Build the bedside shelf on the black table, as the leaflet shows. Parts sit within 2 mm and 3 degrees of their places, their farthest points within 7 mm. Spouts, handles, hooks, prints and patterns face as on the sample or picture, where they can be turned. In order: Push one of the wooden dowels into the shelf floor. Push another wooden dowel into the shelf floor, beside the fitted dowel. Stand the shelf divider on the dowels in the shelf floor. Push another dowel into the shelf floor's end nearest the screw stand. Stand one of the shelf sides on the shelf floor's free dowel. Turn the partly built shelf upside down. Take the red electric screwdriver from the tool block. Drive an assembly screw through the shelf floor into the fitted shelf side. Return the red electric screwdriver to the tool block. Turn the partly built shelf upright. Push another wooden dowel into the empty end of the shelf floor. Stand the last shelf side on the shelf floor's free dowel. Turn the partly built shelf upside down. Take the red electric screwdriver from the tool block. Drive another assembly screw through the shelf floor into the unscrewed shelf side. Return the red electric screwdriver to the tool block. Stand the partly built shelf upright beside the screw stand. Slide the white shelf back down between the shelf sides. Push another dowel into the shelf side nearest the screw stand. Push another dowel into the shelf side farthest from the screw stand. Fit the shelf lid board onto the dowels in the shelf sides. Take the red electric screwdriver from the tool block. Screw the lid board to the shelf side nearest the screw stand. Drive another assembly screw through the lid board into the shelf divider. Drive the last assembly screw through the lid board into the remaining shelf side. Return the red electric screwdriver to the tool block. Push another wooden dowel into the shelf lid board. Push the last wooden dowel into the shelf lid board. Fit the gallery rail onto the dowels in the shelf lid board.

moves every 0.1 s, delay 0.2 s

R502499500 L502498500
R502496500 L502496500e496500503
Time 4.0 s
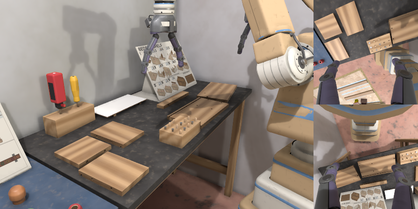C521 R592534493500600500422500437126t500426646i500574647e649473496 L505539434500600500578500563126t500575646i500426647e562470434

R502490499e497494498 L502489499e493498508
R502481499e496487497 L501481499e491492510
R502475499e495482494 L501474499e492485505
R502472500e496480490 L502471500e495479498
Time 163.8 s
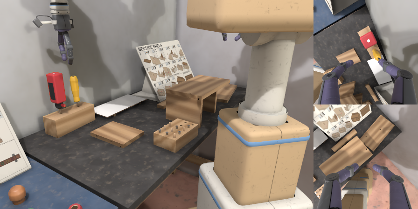C521 R577525510492593537598500520034t500474646i500525646e630442496 L415540463501600500436501577062t500540646i500461646e434451417

L492501496500494501500
hold
hold
hold
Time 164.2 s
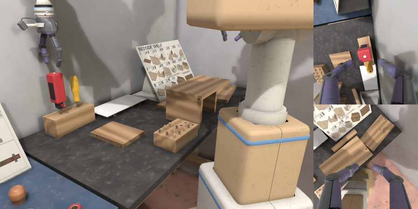C521 R577526510492593537598500520034t500474646i500525646e630442496 L408541461500600500425500566062t500540646i500461646e434452418

hold
hold
L503498499
hold
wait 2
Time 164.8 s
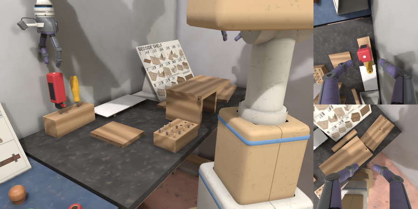C521 R577525510492593537598500520034t500474646i500525646e629442496 L408541461500600500425500566062t500540646i500461646e434452418

L502500498500497500500
L502503498500495500500
L503507498500493500500
L503512497500491500500
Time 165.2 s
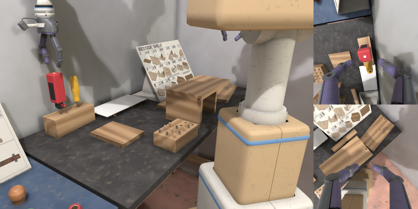C521 R577525510492593537598500520034t500474646i500525646e629442496 L408542461500600500422500563062t500540646i500461646e434453418

L503518497500491500500
L503522498500492500500
L503525498500495500500
L502527499
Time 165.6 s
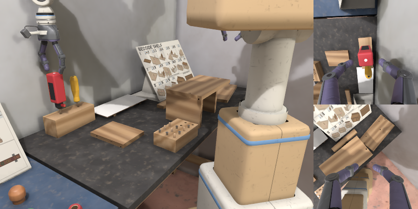C521 R577525510492593537598500520034t500474646i500525646e630442496 L409550460500600500415501553062t500540646i500461646e435456419

L502529499
L502528499501500501500
L502526498
L501523498
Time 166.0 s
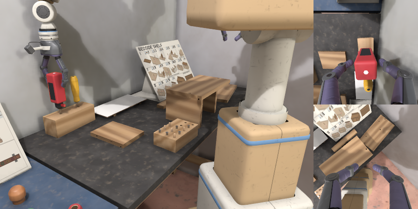C521 R577525510492593537598500520034t500474646i500525646e630442496 L409563461500600500414501552062t500540646i500461646e437463423

L501518499
L502514499
L502508499
L502503499t500495500i500505500
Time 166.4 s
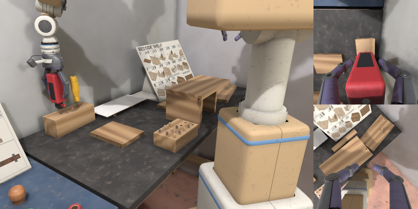C521 R577525510492593537598500520034t500474646i500525646e630442496 L409572460500600500414500552062t500540646i500461646e439469426

L502500499
L502499499t500495500i500505500
Lt500495500i500505500
Lt500496500i500505500
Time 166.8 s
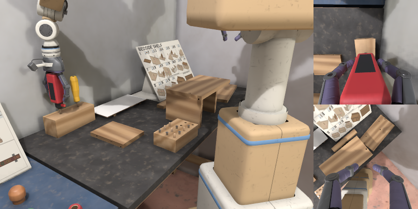C521 R577525510492593537598500520034t500474646i500525646e629442496 L409573461500600500414500552053t500535646i500465646e439470426

L502498498t500495500i500505500
Lt500496500i500505500
Lt500496500i500505500
L502498499t500496500i500505500
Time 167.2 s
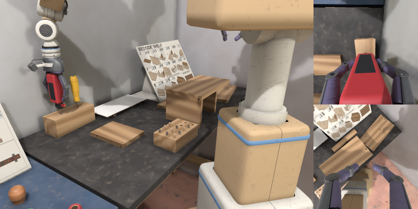C521 R577525510492593537598500520034t500474646i500525646e629442496 L409573460500600500414500552042t500530646i500471647e439470426

Lt500501500i500501500
Lt500484495i500525491
Lt500466484i500548473
Lt500454472i500560452
Li500558453
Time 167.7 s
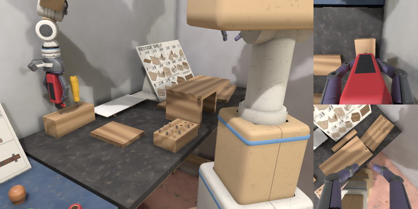C521 R577525510492593537598500520034t500474646i500525646e629442496 L409574460500600500414500552036t500527645i500474646e440470426

L502495499t500455472i500559452
L502491499i500559453
L502485498
L502480498
L502472498
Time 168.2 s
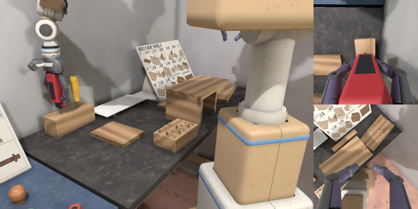C521 R577525510492593537598500520034t500474646i500525646e630442496 L409572461500600500414500552034t500526645i500475646e439469425

L503467498
L508463498
L514463499499501500500
L526467499499503500500
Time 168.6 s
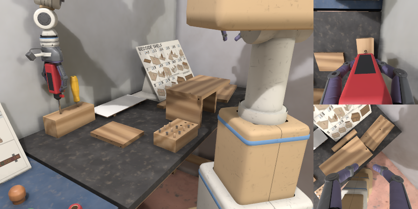C521 R577525510492593537598500520034t500474646i500525646e630442496 L409561460500600500414499552034t500526645i500475646e435461420

L537473499500505499500
L549482498500506499500
L558488498499507499500e499494496
L563492499499508500500e501496505
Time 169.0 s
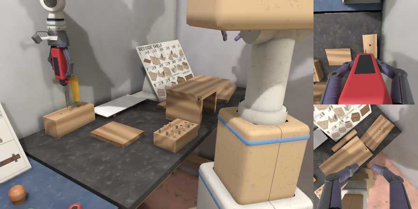C521 R577525510492593537598500520034t500474646i500525646e630442496 L420549460500600500417499556034t500526644i500475646e433456412

L563494499500508499500e501497511
L563495499500508499500
L563495499500507499500
L563495499499507499500
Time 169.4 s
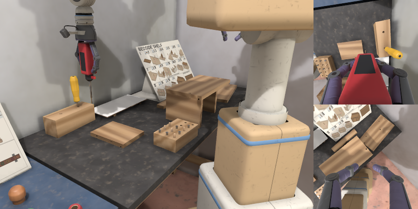C521 R577525510492593537598500520034t500474646i500525646e630442496 L449547460499600501425499566034t500526644i500475646e433454415

L565495499499508499500e514496539
L564494498499508499500e519493544
Re499501500 L564494498500508499500e526491548
L563494499500508499500e533491550
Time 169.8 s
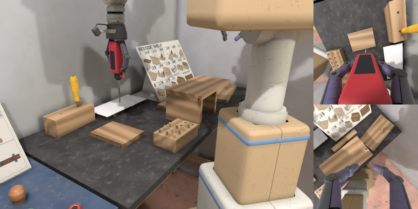C521 R577525510492593537598500520034t500474646i500525646e629442496 L472546460499600500432499573034t500525644i500475646e439453430

Re500501500 L563494499500508499500e540493551
L563494499499508499500e547498548
L563494498499507499500e555491545
L559495498500507500500e557490539
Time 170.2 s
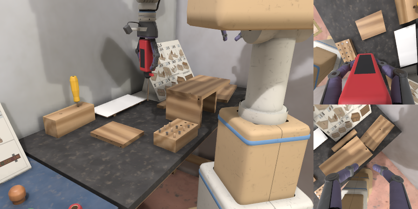C521 R577526510492593537598500520034t500474646i500525646e629442496 L498544461499600500441499580034t500525644i500475646e456451452

L554495499500507500500e552495529
L543496499500505499500e539499518
L530496498500504499500
R500497499 L516496499
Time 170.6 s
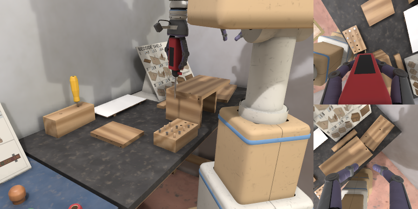C521 R577526510492593536598500520034t500474646i500525646e629443496 L522543460499600500449500586034t500525644i500475646e478448465

L506498498
hold
hold
hold
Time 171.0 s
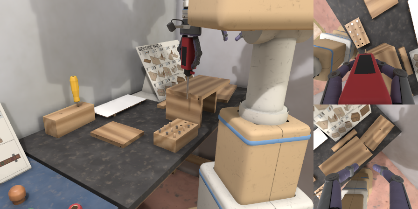C521 R577525510492593537598500520034t500474646i500525646e629442496 L528542460500600500451500587034t500525644i500475646e482448467

hold
L500498499
L499498499
hold
hold
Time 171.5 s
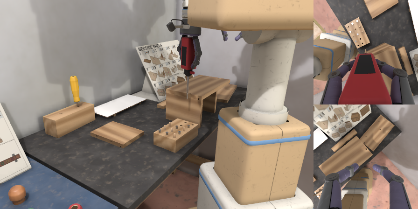C521 R577525510492593537598500520034t500474646i500525646e629442496 L527543460500600500451500587034t500525644i500475646e481448466

hold
B500499503
B500496512
B501491526
L501498499 B502486541
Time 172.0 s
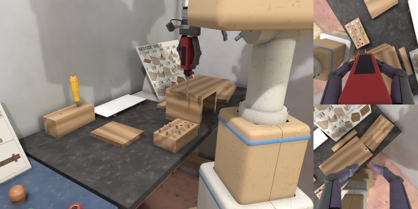C521 R577525510492593537598500521034t500474646i500525646e629442497 L527543460500600500450500587034t500525644i500475646e481448465

B503482554
B503478565
B503476571
B504475575
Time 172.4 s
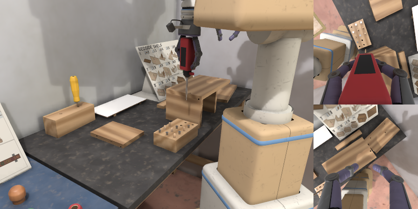C521 R569525512487593535594500533034t500474646i500525646e621442507 L526543456500600500440500580034t500525644i500475646e480448453

B504475575
B503476570
B503479564
B503482553
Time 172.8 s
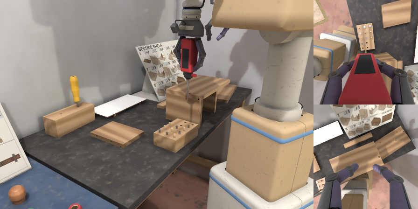C521 R555525512479593531584500555034t500474646i500525646e608442519 L527543448500600500422500563034t500525644i500475646e482448436

B502486541
B501491526
hold
hold
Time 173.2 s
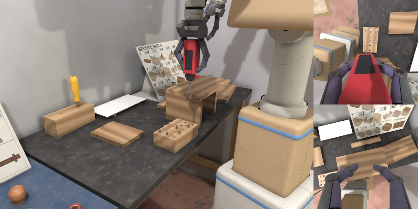C521 R548525511476593528577500564034t500474646i500525646e600442524 L528543444500600500415500553034t500525644i500475646e485448426

hold
L501500499 B500500501
L502503500
L502506500
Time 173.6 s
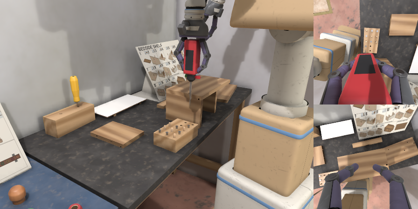C521 R547525511475593528576500565034t500474646i500525646e599442524 L528543443500600500415500552034t500525644i500475646e485449426

L502510501
L502513501
L503515501
L503516501
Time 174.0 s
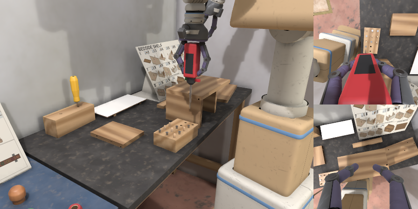C521 R547525511475593528576500565034t500474646i500525646e599442524 L528547444500600500415500552034t500525644i500475646e485453427

L503516501
L502513500501499500500
L502510500t500456474i500559452
L502506500
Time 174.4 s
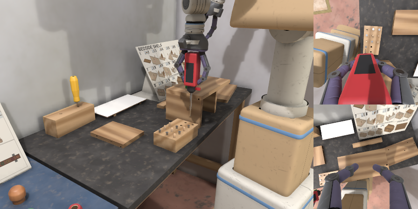C521 R547525511475593528576500565034t500474646i500525646e599442524 L529555445500600500415500552034t500525644i500475646e486459428

L501503500
hold
L501498499
hold
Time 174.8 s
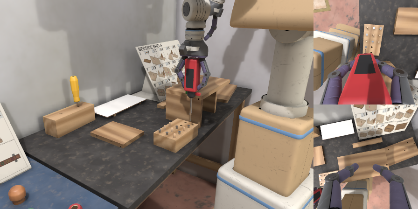C521 R547525511475593528576500565034t500474646i500525646e599442524 L529558445500600501414500551034t500526644i500475646e487461428

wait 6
L500498499499500500500
L500498498
L499499497
L499500497500500501500
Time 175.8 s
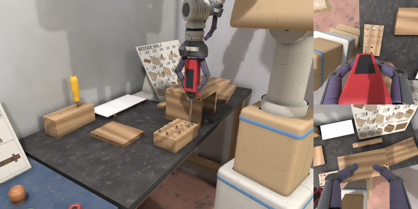C521 R547525511475593528576500565034t500474646i500525646e599442524 L529558444500600500414501552034t500526644i500475646e487461428

L499501498
L500502498
L500503498
L500502499
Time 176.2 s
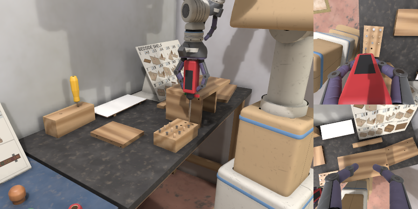C521 R547525511475593528576500565034t500474646i500525646e599442524 L528559444500600500414500552034t500526644i500475646e486462427

L501502500
L501502500
L502502499
L501501499
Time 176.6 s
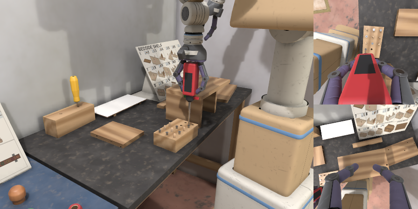C521 R547525511475593528576500565034t500474646i500525646e599442524 L528561444500600500414500552034t500526644i500475646e486463427

L501500499
hold
hold
L501499499
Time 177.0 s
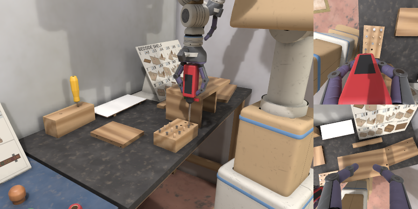C521 R547525511475593528576500565034t500474646i500525646e599442524 L528562444500600500414500552034t500526644i500475646e486464427

L501501500
hold
hold
hold
hold
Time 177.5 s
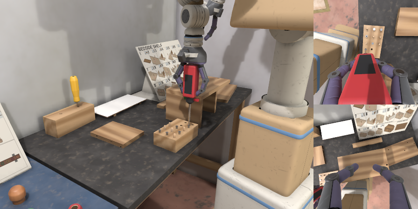C521 R547525511475593528576500565034t500474646i500525646e599442524 L528562444500600500414500552034t500526644i500475646e487464427

L500498499
L501495499
L501491499
L501486499
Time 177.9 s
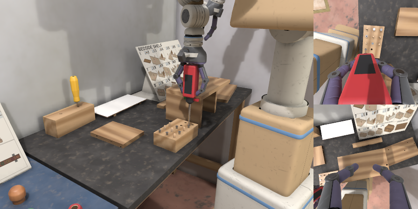C521 R547525511475593528576500565034t500474646i500525646e599442524 L528562444500600500414500551034t500526644i500475646e487464427

L502481499
L502477499
L501475499499501500500
L501474500e499477501
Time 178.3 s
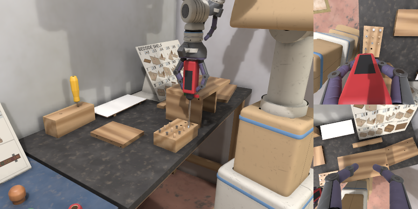C521 R547525511475593528576500565034t500474646i500525646e599442524 L528557444500600500414500552034t500526644i500475646e486459427

L501477499
L501482499
L501489499
L501494500
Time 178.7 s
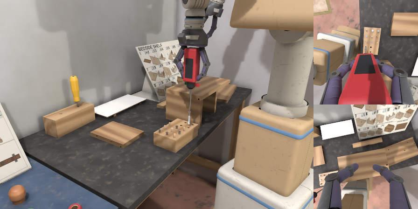C521 R547525511475593528576500565034t500474646i500525646e599442524 L528547444500600499415500552034t500526644i500475646e486452427

L501496500
hold
hold
hold
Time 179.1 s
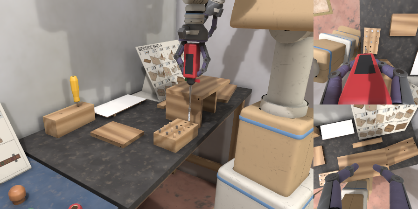C521 R547525511475593528576500565034t500474646i500525646e599442524 L528546444500600499415500552034t500526644i500475646e485451427

R500502497497503501500t500487500i500513500e500500500 L502495502
R498506494493507502500t500475500i500525500e502496501 L502492505
R495511490488512504500t500466500i500535500e503498502 L503487510
R493517486483516505500t500473500i500528500e506508506 L504482514
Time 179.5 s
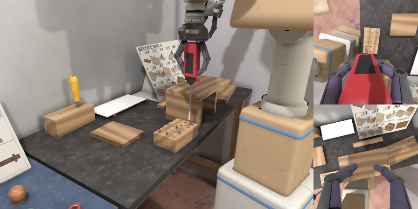C521 R546527510475594525579504562055t500463646i500535647e599442524 L528544445500600499415500552034t500526644i500475646e486450427

R490522483478521506500t500485500 L504478518e506482504
R489525481475524506500 L504475521e510474505
R488527479472526504500 L504473522e512472505
R488527479472526503500 L505474522e511478504
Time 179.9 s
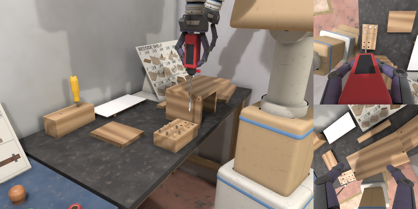C521 R542536503473596504592525532109t500437646i500562647e602449527 L529536452500600499415500552034t500526644i500475646e489442430

R488527478472525501500i500501500 L505474522501500500500e511483504
R488528478472525499500 L504474522e511485504
R487528478471525497500 L504476523e512487505
R488527479472524496500 L504479524e515489507
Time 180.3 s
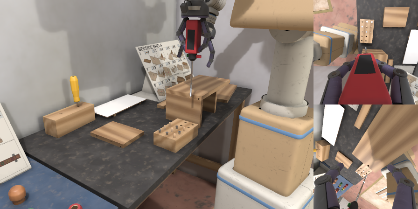C521 R536548493469592476595528485110t500437646i500563647e606465529 L531526462500600499415500552034t500526644i500475646e494434431

R489525480473522495500 L504484524e516492508
R491522483477518495500 L504488522
R493517486482514496500 L504492517
R495509491489509498500 L502494510
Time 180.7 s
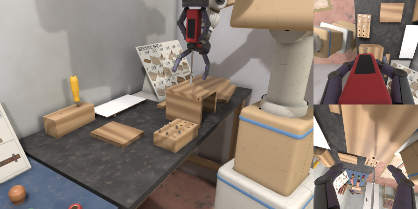C521 R531560484464580452584505446110t500437646i500563647e607481525 L532519474500600499415500552034t500526644i500475646e500430435

R498504494494504499500 L501496504
hold
L500498499501500500500
hold
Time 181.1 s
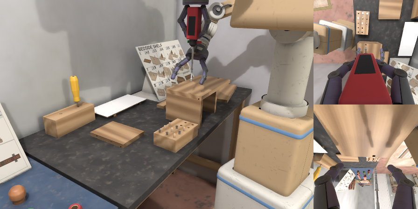C521 R530562482462576448581500441110t500437646i500563647e607485522 L533519476500600499415500552034t500526644i500475646e503430436

hold
R500501498 L501500498
R499504497 L501502498
R498508495 L501504499
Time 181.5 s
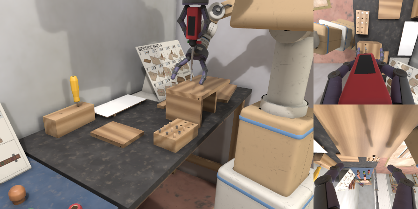C521 R529563482462576448581500441110t500437646i500563647e606485522 L533519476500600500415500552034t500526644i500475646e502430436

R498512495 L500507499
R498514495 L501509499
R498514495 L501509498
R499512496 L501507499
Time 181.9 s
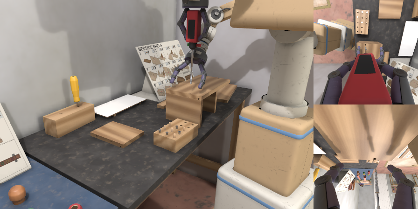C521 R528568481462577448581500441110t500437646i500563647e604487519 L532523476500600500415500552034t500526644i500475646e502432437

R500508498 L501505499
L501502499
R501502498
Ri500499500
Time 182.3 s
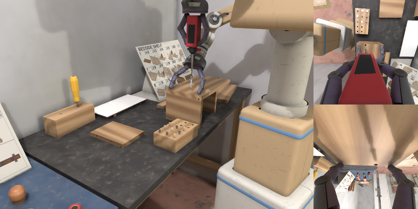C521 R528571480462576448581500441111t500437646i500564647e603489517 L533526476500600500415500552034t500526644i500475646e502434437

hold
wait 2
Ri500498501 L499498497
L498499496
L498500495
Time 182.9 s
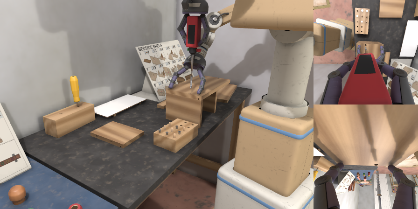C521 R527571480462576448581500441111t500437646i500564646e603489517 L533526476500600500415500552034t500526644i500475646e502434437

Rt500499500i500497501 L498500495499500500500
L498501496
L499502496
L500503497
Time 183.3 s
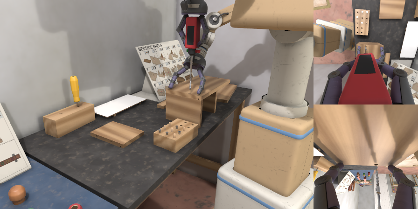C521 R527571480462576448581500441111t500436646i500564646e603489516 L532527475500600499415500552034t500526644i500475646e501435437

Ri500497501 L500503498
L500503499
L500503499
L500503499
